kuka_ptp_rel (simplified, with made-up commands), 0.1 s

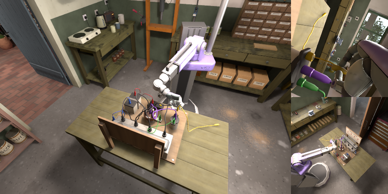R joints 33 81 93 -105 83 5, 677 -156 1030, 91 22 -35, -23 97 1, 0, tips 18 36 104, 19 59 104, 7 33 75, -8 30 68, -17 30 61. Torso joints 706. Base. Camera 1270 -298 1762, -69 -9 -72, -11 99 -2

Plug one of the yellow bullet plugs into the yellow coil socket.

PTP_REL {A1 -0.06, A2 -0.74, A3 1.2, A4 -0.42, A5 -0.35, A6 -0.55}
